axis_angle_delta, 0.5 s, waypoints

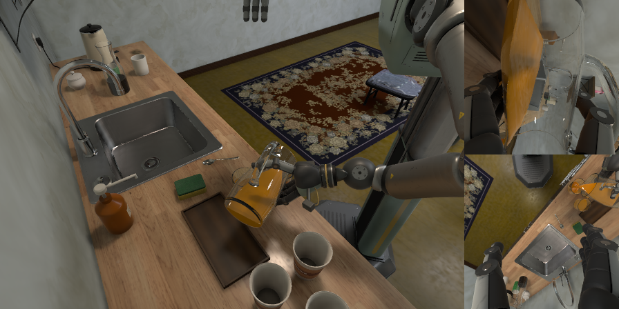R 480 80 495, 0 0 -100, 0 100 0, 126, tips 0 -75 145, 23 74 147, 0 74 147, -23 74 147. L 406 407 157, 95 3 -30, 30 1 96, 102, tips 0 59 146, 23 -64 147, 0 -61 147, -23 -57 147. Camera 350 888 716, 20 -70 -69, -97 -24 -5

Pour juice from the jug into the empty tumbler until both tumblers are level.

right position: 0.0 -0.1 0.0; rotation: 0.74 -0.67 -0.03 0.1
left position: -0.1 -0.1 0.5; rotation: 0.86 -0.51 0.02 1.8; gripper: 8.7; thumb: 0.0 -3.5 -0.2; index: 0.0 2.0 0.3; middle: 0.0 2.2 0.1; ring: 0.0 2.2 0.1
